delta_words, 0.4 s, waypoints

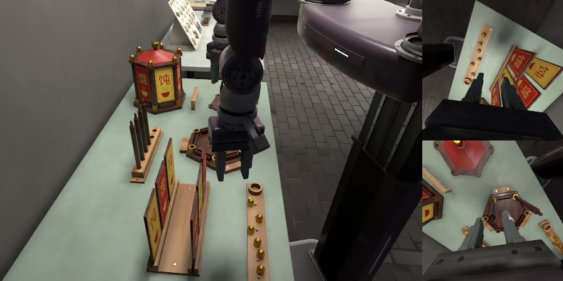R 39 436 924, -1 100 0, 82 1 -57, 42. L 48 416 460, -1 100 0, -99 -1 -16, 40. Base. Camera 646, 1 59 81, 100 -1 0

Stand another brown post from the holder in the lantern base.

R left 66 up 28 near 31 tipaway 0 L near 1 tipaway 0 B500500500
